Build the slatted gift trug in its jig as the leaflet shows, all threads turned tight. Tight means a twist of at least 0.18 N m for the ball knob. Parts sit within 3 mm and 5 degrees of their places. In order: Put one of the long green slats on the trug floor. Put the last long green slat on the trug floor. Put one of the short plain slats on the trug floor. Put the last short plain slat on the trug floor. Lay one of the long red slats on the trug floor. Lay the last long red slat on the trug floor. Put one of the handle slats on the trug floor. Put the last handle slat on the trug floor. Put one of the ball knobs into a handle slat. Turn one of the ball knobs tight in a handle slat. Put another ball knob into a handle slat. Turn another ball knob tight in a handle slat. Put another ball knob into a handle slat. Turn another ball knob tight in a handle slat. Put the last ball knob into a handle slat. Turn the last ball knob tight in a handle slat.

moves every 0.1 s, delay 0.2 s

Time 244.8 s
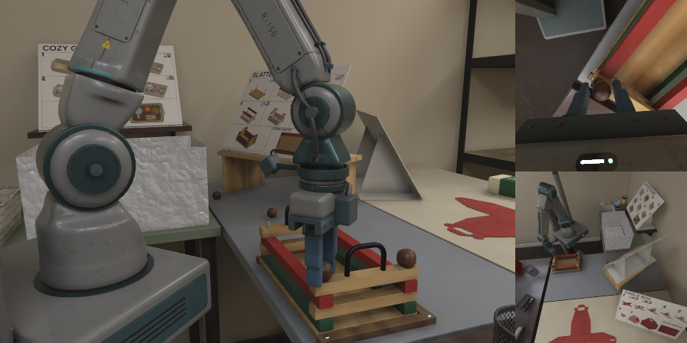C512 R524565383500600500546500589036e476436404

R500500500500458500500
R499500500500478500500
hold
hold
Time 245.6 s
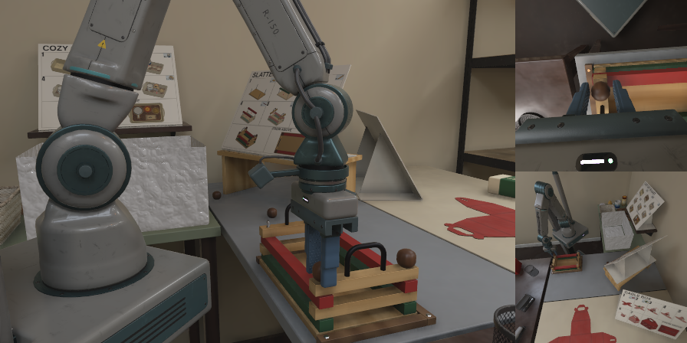C512 R523565383500600500469500595036e475435399

hold
R500500500500513500500
R500500500500536500500
R500500500500554499500e502502516
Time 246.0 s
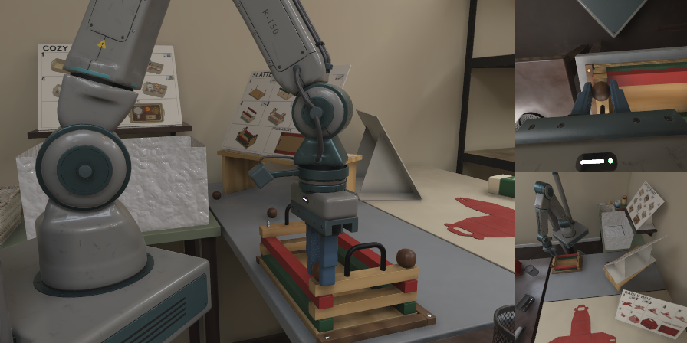C512 R523565383500600500470500596027e475435399

R500500500500560499500
R501500500500560499500
R500499499500560500500
R500499499500560499500
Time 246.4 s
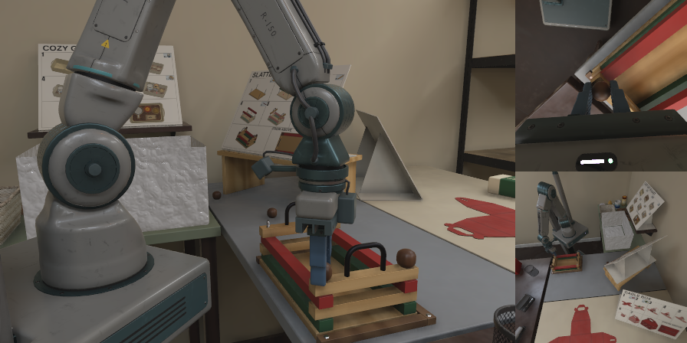C512 R523566384500600500543500590027e476436404

R500499500500561499500
R500499500500561499500
R500499500500560500500
R501499500500560499500
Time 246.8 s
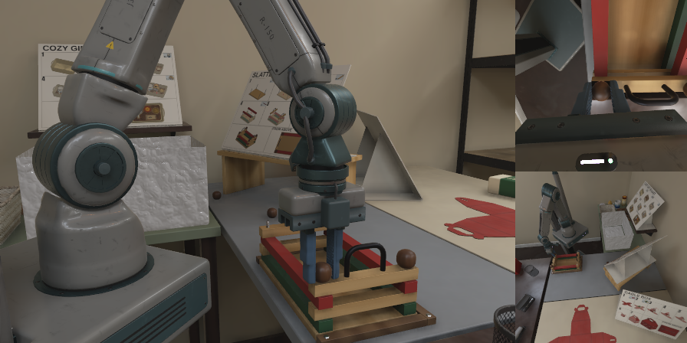C512 R523566384500600500597500525027e477438411

R500499500499560499500
R500499500499560500500
R500499500500560499500
R501499500500548499500
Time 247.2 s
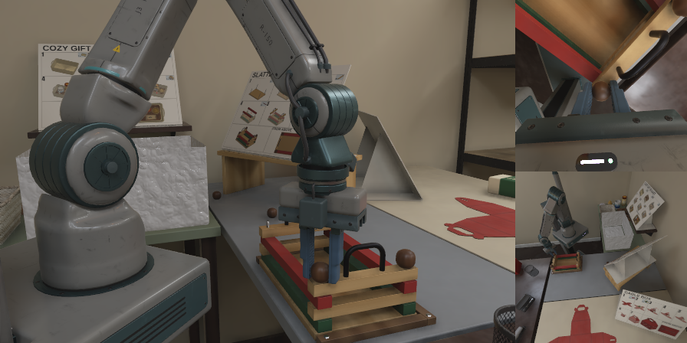C512 R523566384500600500582500443027e479442422

R500499500499525499500
R500499500499508500500
R500499500500501500500
hold
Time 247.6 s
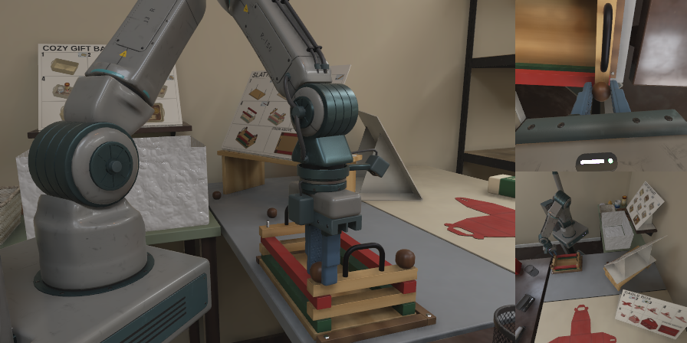C512 R524566384500600500541500409027e480447431

hold
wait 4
R499499500500522500500
R499499500500540500500
R500499501500533500500
